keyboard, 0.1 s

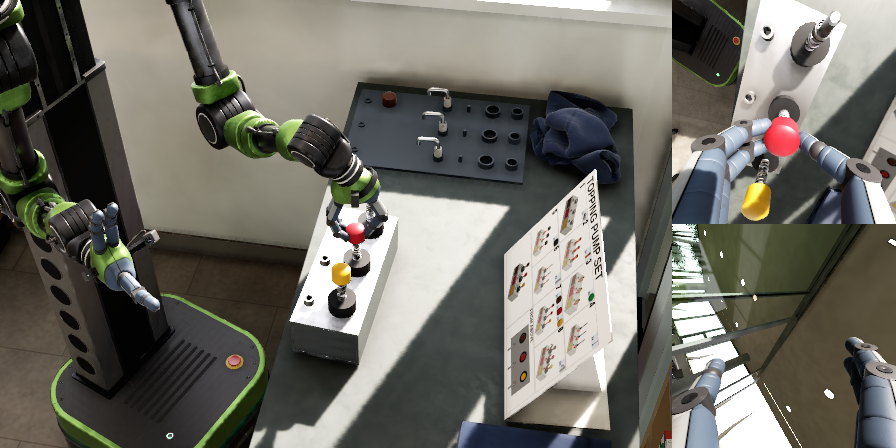R -328 1017 938, 43 -70 -57, -42 -72 56, 126, tips 0 -75 146, 12 74 147, -12 74 147. L -1 1340 1297, 0 100 -1, 100 0 -2, 24, tips 0 20 143, 12 -21 145, -12 -19 146. Base. Camera 1551, -2 71 70, 100 3 0

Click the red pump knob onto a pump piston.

L> x15
